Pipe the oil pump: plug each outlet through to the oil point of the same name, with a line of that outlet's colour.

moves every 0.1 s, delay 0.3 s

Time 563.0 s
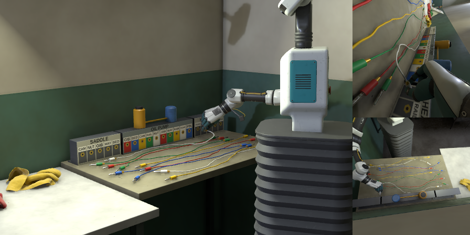C512 R535647875456575549426500433001t515535624i515560626m507544566r490542559l478541554e636597822

hold
hold
R499497500t500508497i501491497m500500501r500500501l501499501
R497498502t501515495i503484495l501499500
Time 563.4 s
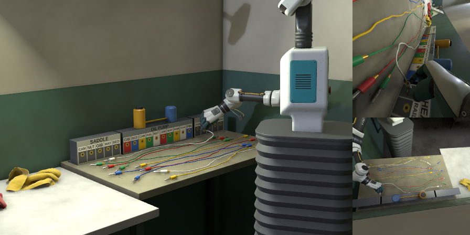C512 R534647876456575549426500433001t515535624i515560626m507544566r490542559l478541554e634597822

R496498504t502522492i504478491m500500499r500500499l500500499
R496498505t502522492i504478491m500500498r500501498
R496498504m500500497r500501497l500501498
R497498504t502516494i503483494r500500499
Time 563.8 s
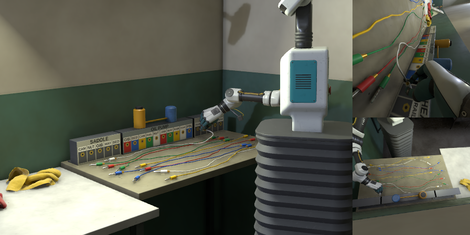C512 R533647877456575549426500433001t515536624i516559626m507544567r490542560l479540554e632598822

R498498501t500505498i500494498m500500501r500499501l501500500
R501498498t500499500i499501500l500499501
R507500491502500501500t500497500i499503500
R513501485502500502500t500496500i500504500
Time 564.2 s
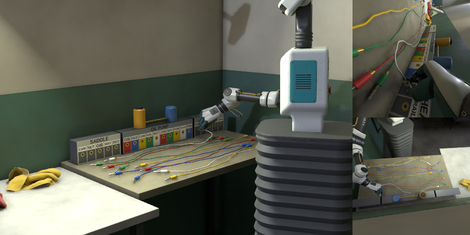C512 R532647879456575549426500433000t516536624i517559626m507544564r490542557l478541552e629599821

R511500486502500502500
R505499492501500501500t500504500i500494499m500499509r500499507l501499507
R501499497t501514496i502484495m500499507r500499506l501499506
R499498500t500504500i500493499m499500507r500499506l501499506
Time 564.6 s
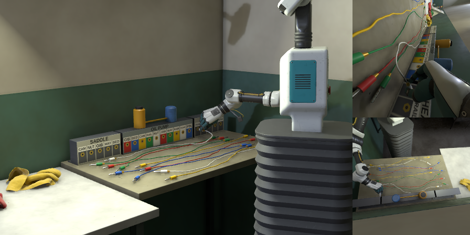C512 R535648876454574550426500433006t515533624i516563626m507544566r490541559l478540553e637596822

Rt501511497i502488496m499500501r500500501l500500501
R499498500t502522490i504477489m500500497r500501498l500500498
R499498500t504530485i506470484r500500497l501500497
R498499501t503525488i505474487r500500497
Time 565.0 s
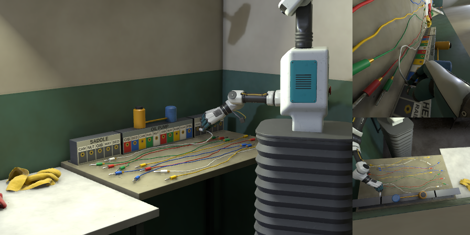C512 R536648875454573550426500433000t516538623i517556625m507543573r490540565l479539559e638596822

R497499502t502521491i504478490m500500497r500500497l501501497
R497498504t501518493i503481492m500500497r500500497l500500498
R496498505t501515495i503484494m500500497l500500498
R495498506t500511496i501487495m500500497r500500497l500500498
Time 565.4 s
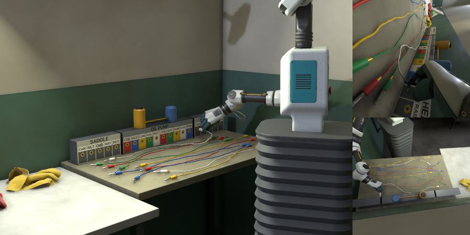C512 R535648875454573550426500433000t516539623i516554625m506543570r490540563l479539557e637597822

R495499507t498508497i497490496m500500497l500501498
R494499509t498505498i499492497m500500497r500501497l500501498
R493500508t499504499i501494498m500501498r499501499
R494499508r499502500l500501499
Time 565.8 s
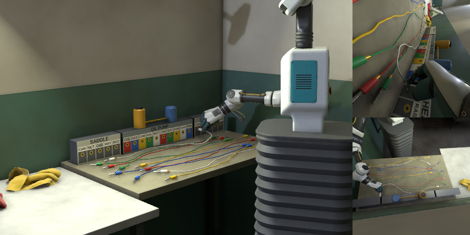C512 R534648876454573550426500432000t518539623i518555626m506543567r491540560l479539554e635598822

R494499508t499505499i501493498m500501500l500501500
R494499509t499507498i501491497r500501500
R494499508r500501499l500500499
Rt498506498i501491497m500500499l500500499
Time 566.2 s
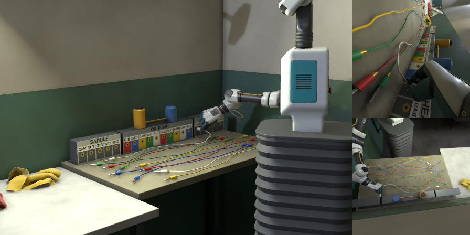C512 R532648878454574550426499432000t517539624i517556625m507544564r490542558l479541552e630599821

hold
hold
R498500503t498508498i501491497r500500499
R501500498i501490497
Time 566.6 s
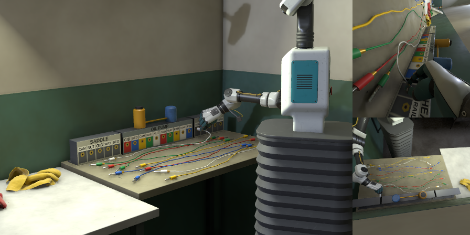C512 R532647878454574549427499432000t518539624i517556625m507545564r490543557l478541551e629600821

R502500497t498509497
R501499498
Rt500504498i501495498m500500502r500499502l500500501
Rt499495500i499503499m500499507r500498506l500499503
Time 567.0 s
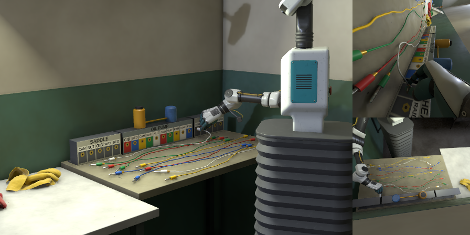C512 R533648878454573550426500432000t516538624i516555625m507545563r490543556l478541551e632599821

R499499500t499490501i499509500m500499506l500499505
Rt499489501i498510500m500499508l501499504
Ri499509501r500498503
Rt500497500i499504500r500499503l500500502
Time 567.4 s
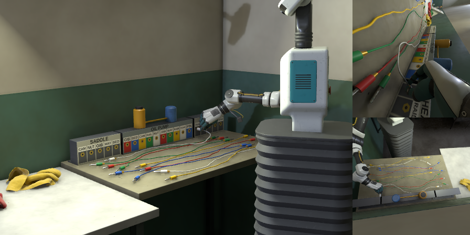C512 R533648878454573550426500433000t516537624i516557625m507544567r490541560l478541553e633599821

Ri500501500m499500502r500500502l500500502
Rr500500502
R502494496499501499500r500501502l500500502
R504486493498504498500
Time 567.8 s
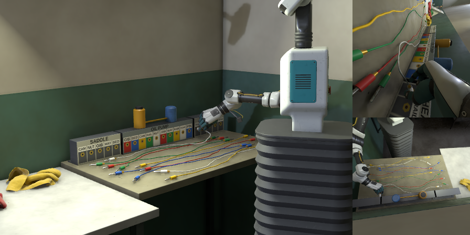C512 R533648878454573550426500433012t515528624i515566625m507543574r490540564l478540557e632599821

R503479489496508496500l501500501
R501477485493511495500l501499501
R498479484491513494500
R496482485490515493500
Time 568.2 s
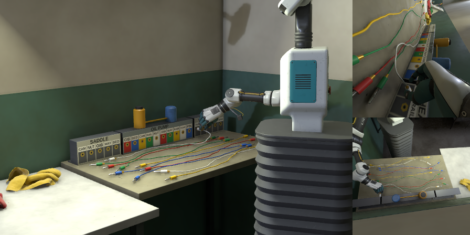C512 R534643876460576551422500437012t515528624i515566625m506543574r490540566l478540559e636596822

R493485486489515494500
R491488487489515494500
R490490487489515495500
R490491487488515496500
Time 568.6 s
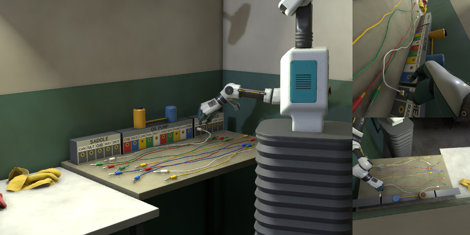C512 R533637869477586545411500454012t515528624i515566625m506543574r490540566l479539560e634597822

R490493488488515496500
R489494489488515496500
R488495489489514497500
R488495489489514498500
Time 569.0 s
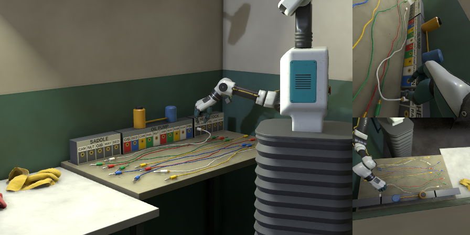C512 R530634865490593535404500473012t515528624i515566625m506543574r490540566l479539560e627602820

R489496489488515499500
R489496489488515500500
R488497489488514500500
R488497489488514501500
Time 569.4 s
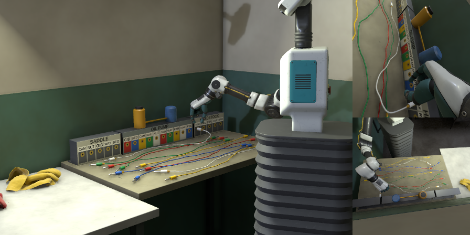C512 R525633860500598519400501494012t515528624i515566625m506543574r490540566l479539560e616606815

R488498489489515502500
R488499489489515502500
R488499489489514503500
R488499489489514503500
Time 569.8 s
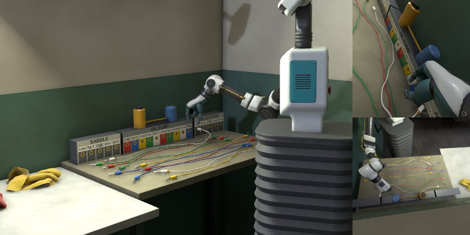C512 R519633855501600499402501519012t515528624i515566625m506543574r490540566l479539560e607608812

R488500488489515504500
R488500488489515505500
R488500488489514505500
R488501488489514506500
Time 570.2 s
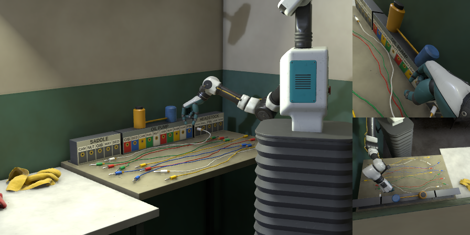C512 R513633850494598482408502539012t515528624i515566625m506543574r490540566l479539560e603610809

R488501487490515507500
R488501487491515507500
R487501486491515507500
R487501485491515508500
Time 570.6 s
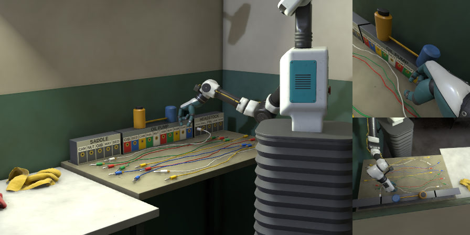C512 R507634844480593470419502558012t515528624i515566625m506543574r490540566l479539560e603613805

R487501484491515509500
R487502484492514509500
R486502484493514509500
R486501482493515510500
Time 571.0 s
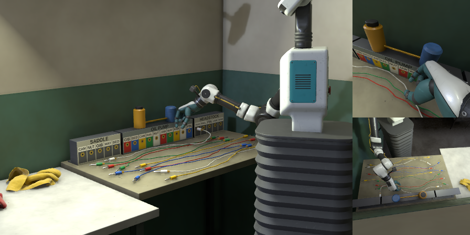C512 R501635839465587464431502573012t515528624i515566625m506543574r490540566l479539560e602616801

R487500482494513509500
R489499484496511507500
R493499489497507505500
hold
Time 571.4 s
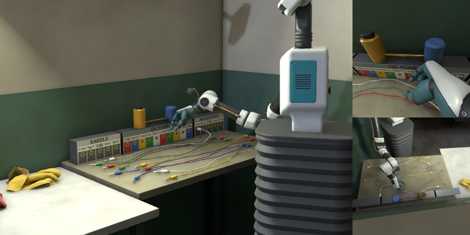C512 R494636832444575465450503586012t515528624i515566625m506543574r490540566l479539560e601623789

hold
hold
hold
B501501501
